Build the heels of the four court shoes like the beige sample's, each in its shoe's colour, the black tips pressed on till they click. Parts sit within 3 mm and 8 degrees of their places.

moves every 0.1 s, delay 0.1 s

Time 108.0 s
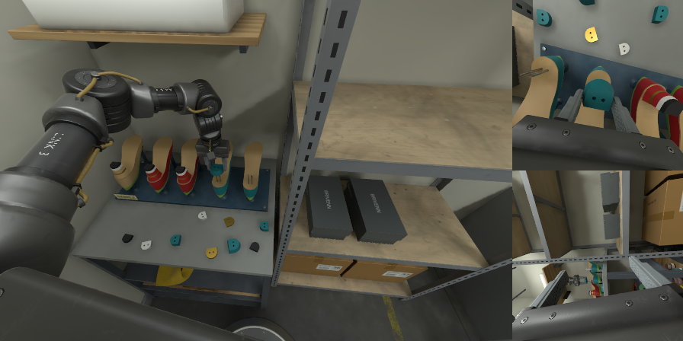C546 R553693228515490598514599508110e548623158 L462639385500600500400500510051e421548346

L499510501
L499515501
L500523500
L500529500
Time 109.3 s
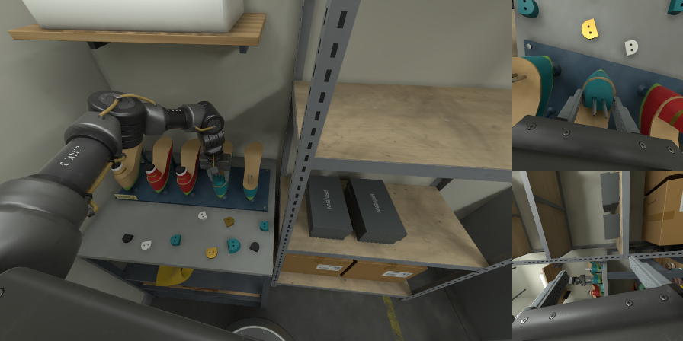C546 R553693228515490598514599508110e548623158 L462656385500600500400500509064e424559346

hold
hold
L498497484e487495499
L497496467500502500500e475492496
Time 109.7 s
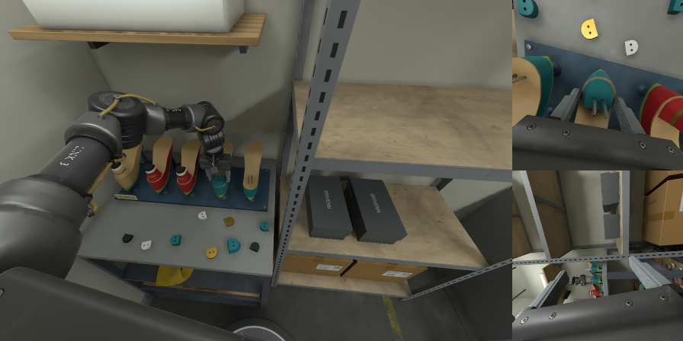C546 R553693227515490598514599508110e548623158 L462655383500600500400500509064e422558346

L495502449500513500497e467495493
L496510438500525500500e471501493
L496519433499537500500
L498523434499544500493
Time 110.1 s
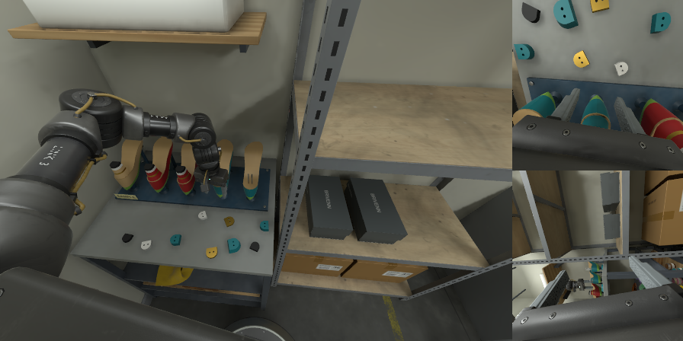C546 R553693228515490598514599508110e548623158 L460658361500600501407499538061e411558344

L498527434499547500500
L498526436500547500497e496517497
L497526435499547500500e501519498
L497525438499545500500e506523498
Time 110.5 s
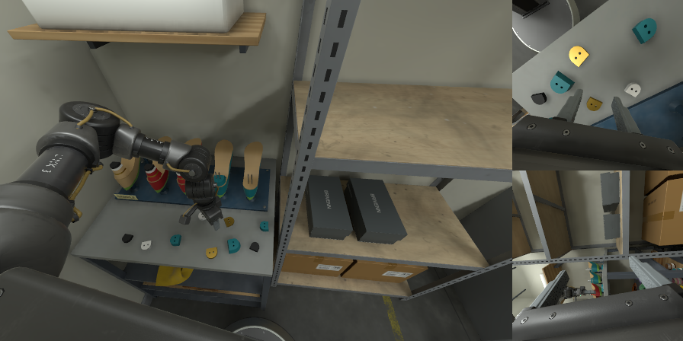C546 R553693228515490598514599508110e548623158 L459669335500600501450499586053e409565342

L498525453499534500500e507523498
L499523469500522500500
L500515486500511500500
L500506494
